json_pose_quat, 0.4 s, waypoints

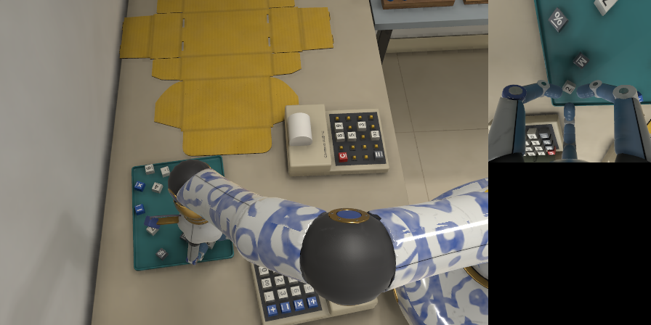R 549 -93 30, 0 0 -100, -45 -89 0, 25, tips 0 -21 132, 18 10 133, -18 10 133. Base. Camera 453 251 974, 2 -48 -88, -100 4 -4
{"arm": {"position": [0.549, -0.093, 0.030], "rotation": [0.001, 0.973, -0.230, 0.001], "gripper": 0.025, "thumb": [0.000, -0.021, 0.132], "index": [0.018, 0.010, 0.133], "middle": [-0.018, 0.010, 0.133]}, "base": [0.000, 0.000, 0.000]}

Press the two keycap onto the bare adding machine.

{"arm": {"position": [0.551, -0.094, 0.013], "rotation": [0.000, 0.973, -0.230, 0.002], "thumb": [0.000, -0.020, 0.133], "index": [0.018, 0.011, 0.133]}}
